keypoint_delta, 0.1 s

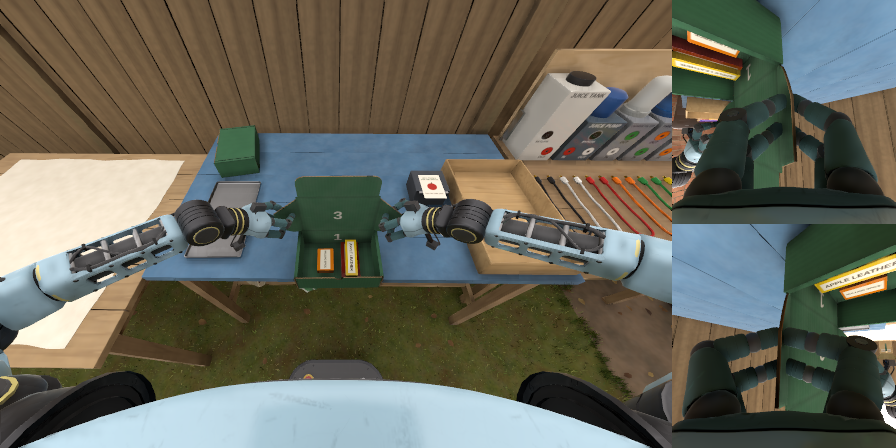R 138 499 373, -56 65 51, -64 5 -77, 0, tips 19 -7 107, 19 5 107, -19 7 108, -19 -5 108. L -134 487 364, 56 64 52, -64 -5 77, 0, tips 18 9 130, 19 -3 129, -19 -7 130, -19 6 128. Base. Head 0 54. Camera 1446, 0 81 58, 100 0 0

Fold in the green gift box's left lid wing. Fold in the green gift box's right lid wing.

R482506481529490531523490537t500513489i500483484m500481482r500517482 L520507479473490529479490535t500469480i500536469m500539467r500466472 B500500500 E500500
